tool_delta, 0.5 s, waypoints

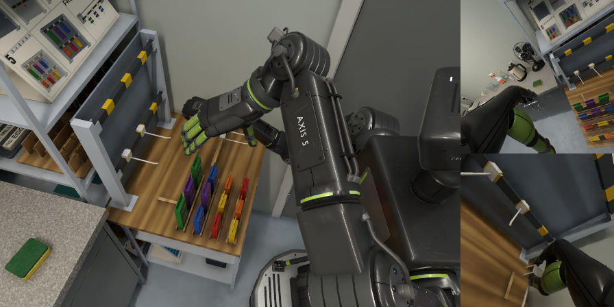R -107 874 793, -9 94 33, -92 -21 35, 7, tips 15 30 124, 15 61 125, 7 44 64, -10 41 57, -22 41 52. L 1 462 371, 0 100 0, 100 0 -2, 96, tips 15 12 123, 21 -106 124, 4 -106 125, -13 -107 122, -28 -104 102. Base. Camera 1044, 3 80 59, 100 -4 0

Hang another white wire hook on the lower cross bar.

R500615465500509492493t501512496i502488496m500500499r499502499l500500499 L500501500 B500500500
